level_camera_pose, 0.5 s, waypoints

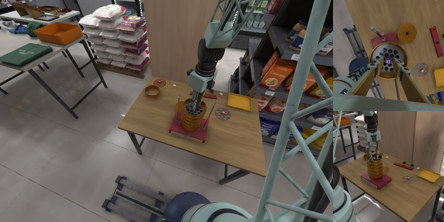R 177 580 500, 0 100 0, 71 0 70, 39. Base. Camera 854, 0 79 62, 100 0 0
R544645375500600500571500570039 B500500500

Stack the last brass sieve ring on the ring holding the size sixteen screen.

R535634392500600500571500570038
